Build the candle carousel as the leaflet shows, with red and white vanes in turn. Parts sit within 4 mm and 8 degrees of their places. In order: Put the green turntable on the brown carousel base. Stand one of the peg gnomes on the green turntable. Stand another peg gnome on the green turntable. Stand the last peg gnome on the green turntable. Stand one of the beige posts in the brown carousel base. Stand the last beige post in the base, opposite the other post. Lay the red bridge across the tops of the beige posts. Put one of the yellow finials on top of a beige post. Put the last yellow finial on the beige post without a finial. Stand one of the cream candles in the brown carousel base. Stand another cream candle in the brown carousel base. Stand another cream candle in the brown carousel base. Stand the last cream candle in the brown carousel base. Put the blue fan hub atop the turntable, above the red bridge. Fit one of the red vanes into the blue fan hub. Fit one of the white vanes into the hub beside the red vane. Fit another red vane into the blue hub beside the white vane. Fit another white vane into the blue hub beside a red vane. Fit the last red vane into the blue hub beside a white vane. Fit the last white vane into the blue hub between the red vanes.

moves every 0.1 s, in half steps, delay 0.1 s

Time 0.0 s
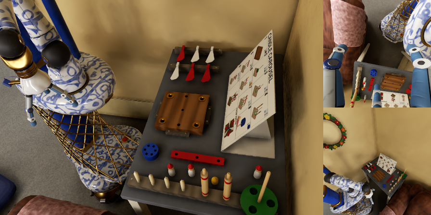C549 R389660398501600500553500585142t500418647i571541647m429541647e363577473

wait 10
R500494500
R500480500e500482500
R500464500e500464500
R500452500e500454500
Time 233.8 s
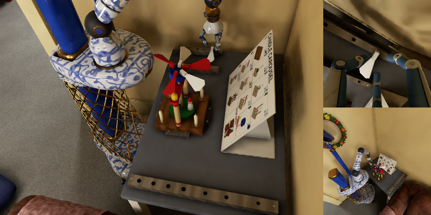C549 R540713526503599510597500474052t500466647i530517647m471517647e486592500

R500532500500500498500
R500538500t500505500i495497500m504498500
R498532500t500505500i495497500m504497500
R498520500t500505500i495497500m504497500
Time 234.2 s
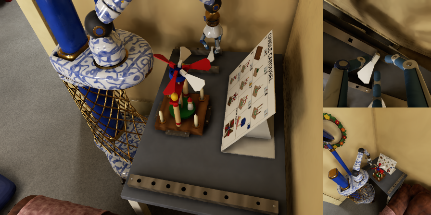C549 R540720526503599510597499474042t500471647i525514647m475515647e488595500

Rt500505500i495497500m504497500
Rt500505500i495497500m504498500
Rt500505500i495497500m504498500
Rt500505500i495497500m504498500
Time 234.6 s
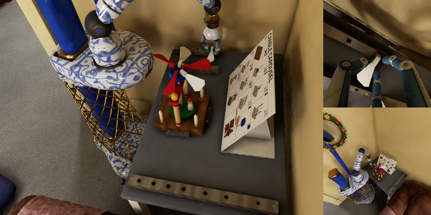C549 R540721526504599510597499474030t500478647i519511647m479512647e489596501

Rt500505500i495497500m504498500
Rt500505500i495497500m504498500
Rt500499500i495497500m505497500
Ri495497500
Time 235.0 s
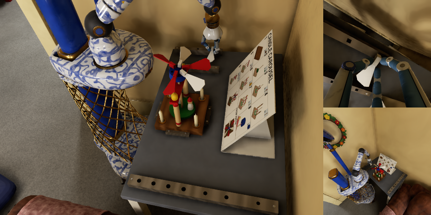C549 R539721526504599510597499474020t500482647i514508647m483510647e489596501

Ri494496499m505496499
Ri494496499m505496499
Ri494497499
Ri495497499m504497500
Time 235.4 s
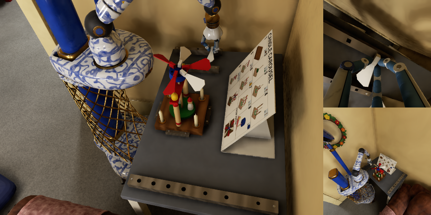C549 R540721526504599510597499474013t500479647i508505647m489507646e489596501

Rm504497500
Rm504497500
Rm505497500
Rm505496499
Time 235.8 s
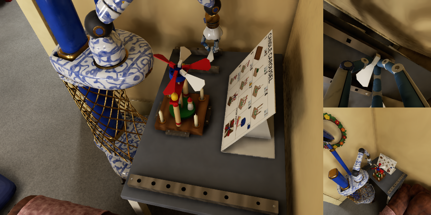C549 R540721526504599510597499474010t500479647i506504647m492505647e489596501

Rt500509496i491494494m509494494
R500492500t500516493i482489487m517489487
R500484498t500522489i475485480m523486480
R500474498t500520490m522487482
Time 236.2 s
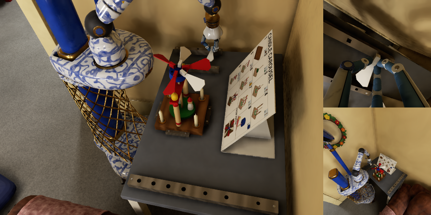C549 R540720526504599510597499474006t500480647i505503647m494504646e489596501

R498470498t500520490
R498480498
R500492498
hold
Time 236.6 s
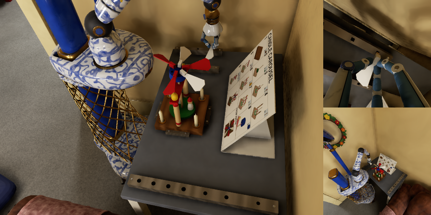C549 R539716526504599510597499474005t500481646i505503646m495503646e487593500

hold
R491474489
R482446476
R473420464500502500500
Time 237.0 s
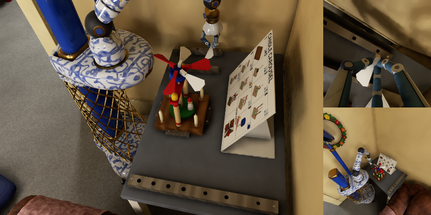C549 R539712524504599510596499474005t500481646i505503646m495503646e486591499

R470408457500506502500
R466402453498516504500
R466404451496528506500
R464406447496534506500
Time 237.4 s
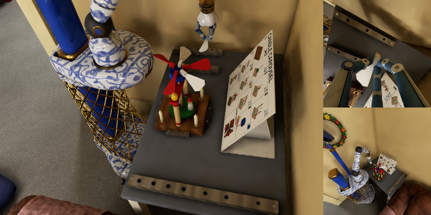C549 R532693515504600509594499466005t500481646i505503646m495503646e474578494

R463410443496536506500
R463414435495538508500
R460420426495540508500
R459432420497538508500
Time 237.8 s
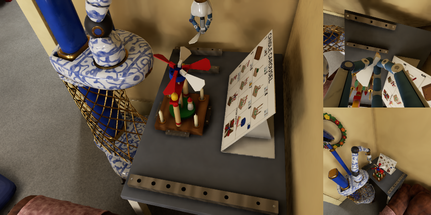C549 R524675502502600506582502443005t500481646i505503646m495503646e458568491

R459440414497538508500
R457446410497538510500
R456452406497538510500
R456458404497538508500
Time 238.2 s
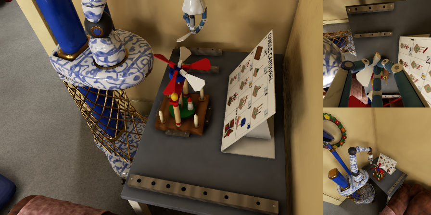C549 R515663485499600505563505423005t500481646i505503646m495503646e445563487

R456462402497538508500
R456466400499538508500
R456468398499538508500
R454472400499534508500
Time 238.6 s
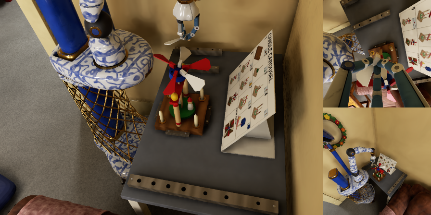C549 R506655464495600506540507408005t500481646i505503646m495503646e438561483

R452478400499530508500
R453484398499520506500
R452492400
R455506414498502502500
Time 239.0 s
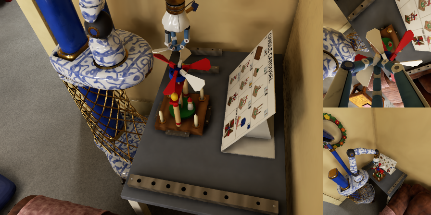C549 R496651443492599507522509403005t500481646i505503646m495503646e436561480

R462524431
R476540456
R488546477
R497530494
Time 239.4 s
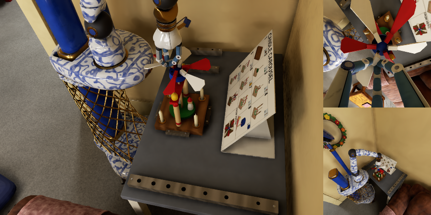C549 R489657430492599507522508403005t500481646i505503646m495503646e439562477

hold
hold
hold
hold
hold
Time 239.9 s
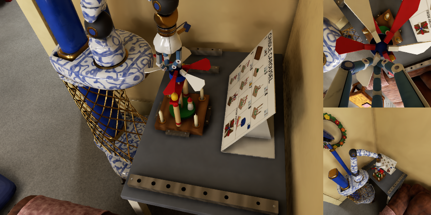C549 R489659430492599506522508403005t500481646i505503646m495503646e440562476

hold
R500502500
R500504502
R500508502
R498510500
R498512500
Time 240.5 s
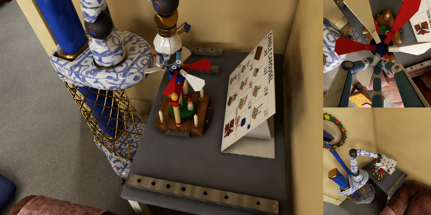C549 R489660430492599506522508403005t500481646i505503646m495503646e440562476

R498512500
R500512500
R500510500
R500510500
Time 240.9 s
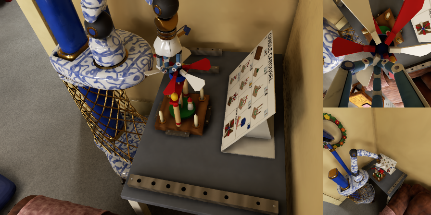C549 R488663430492599506522508403005t500481646i505503646m495503646e441563475

R498510502
hold
R500502500
hold
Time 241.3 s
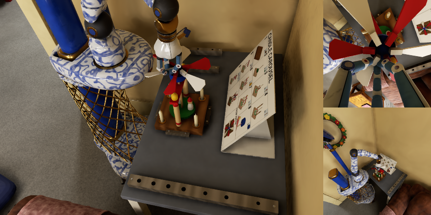C549 R488665430492599506522508403005t500481646i505503646m495503646e442563475

hold
hold
R498500500500498496500
R498502498499494492500
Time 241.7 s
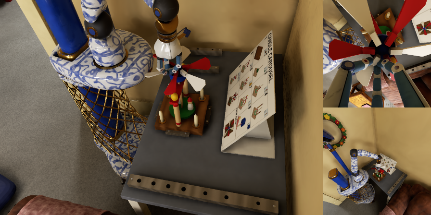C549 R488665430492599506522508403005t500481646i505503646m495503646e442563475

R498502498497490490500
R498502498497488490500
R498502498497488490500
R498502498497492492500
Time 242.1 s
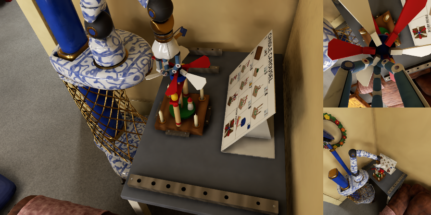C549 R488665430499600504529504404005t500481646i505503646m495503646e439562476

R498500500498496496500
hold
hold
hold
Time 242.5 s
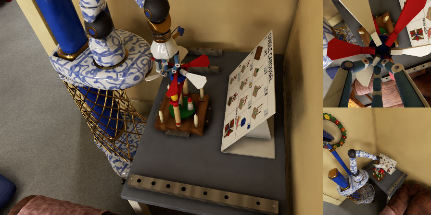C549 R488665429502600503532502405005t500481646i505503646m495503646e437562477

R500500500500502500500
R500500500500506500500
R500500502500506500500
R500500502500506500500
R498500502
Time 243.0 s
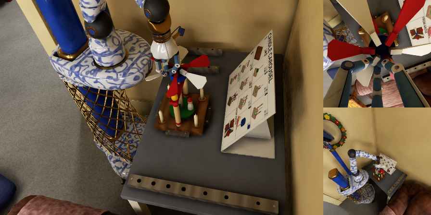C549 R488665430502600503529502404005t500481646i505503646m495503646e437562477

hold
hold
hold
hold
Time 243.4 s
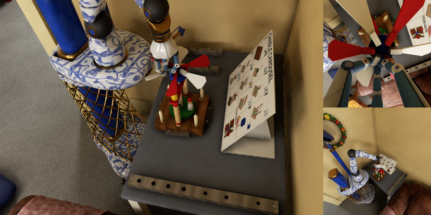C549 R488665430502600503528502404005t500481646i505503646m495503646e436561477

Rt500492499i502501500m497502501
Rt500494498
Rt500494498
Rt500492498
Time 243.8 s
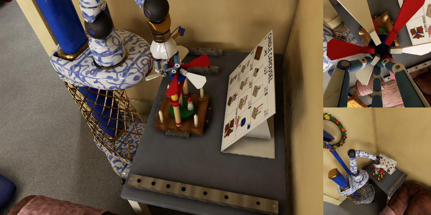C549 R488665430502600503528502404011t500476645i507504646m492505646e436561477

Rt500495501
Rt500498502
Ri501500501
hold
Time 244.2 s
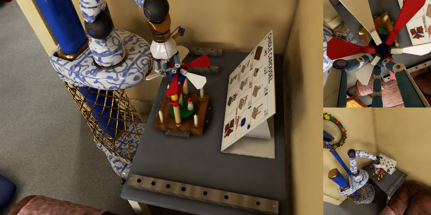C549 R488665430502600503528502404016t500470646i507504646m492505647e436561477

hold
Ri500500501
hold
Ri499500500
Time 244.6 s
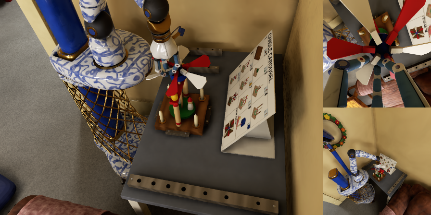C549 R488665430502600503528502404015t500471646i507504647m492505647e436561477

R500498500i499500499
R502490500i500500498
R502478498i501501499
R502466498i501500499
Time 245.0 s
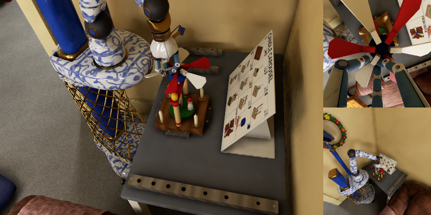C549 R488664430502600503528502404015t500471646i507504646m492505647e436561477

R502462498
R502474500i500500501
R502490500
hold
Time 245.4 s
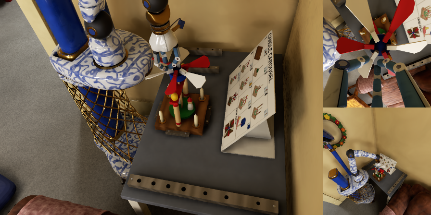C549 R488658430502600503528502404016t500471646i508504646m492505647e433561478

hold
hold
R494476501t500504500i514508499m487507500
R486450503t500498500i519511499m482510500
R477424506t500492500i522513500m479512500
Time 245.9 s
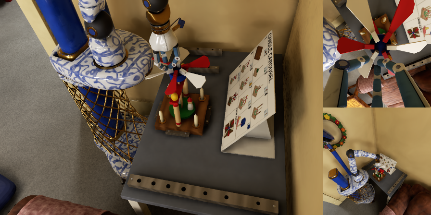C549 R488656430502600503528502404017t500472646i509505647m490506647e432561479

R475414506t500485500i520511500m480511500
R479426506t500483500i518510500m482510500
R486446505t500487500i513508500m487507500
R492470501i508505500
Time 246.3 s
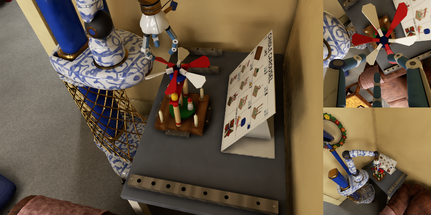C549 R483640431502600503528502404063t500459646i534519647m466520647e423560482

hold
hold
hold
hold
